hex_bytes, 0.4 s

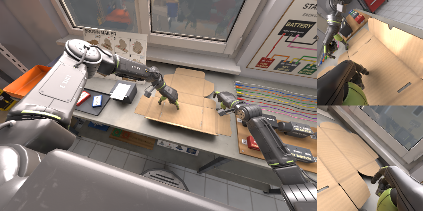R 337 573 427, -4 94 33, -13 -33 93, 40, tips 15 9 117, 15 85 118, 6 43 75, -10 40 66, -21 39 60. L 63 580 413, 2 100 1, -94 2 33, 69, tips 15 12 122, 15 -100 125, 6 -44 74, -10 -40 66, -22 -39 60. Base. Head 16 54. Camera 594, 0 81 58, 100 0 0

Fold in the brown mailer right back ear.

80B7FB7F78008008008AE7FC8107EA7FF7DA7CC80080080080080080080080080080180680080080080071480080080080980E801800800800800800800800800800800800800800800
